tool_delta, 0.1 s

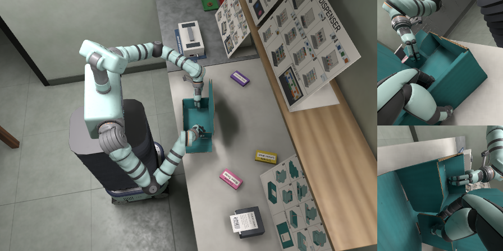R 11 1483 776, 57 82 3, -6 0 100, 0, tips 12 34 104, 18 44 105, 1 43 105. L -18 1502 988, 0 100 -3, -5 3 100, 22, tips 13 -24 104, 17 -58 105, 3 -59 105. Base. Camera 1526, -4 87 49, 100 4 0

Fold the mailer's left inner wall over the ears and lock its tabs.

R501500503500501500500t506535478i498476486m503488493 L500501500508500500484t502483495i500513496m500507498 B500500500
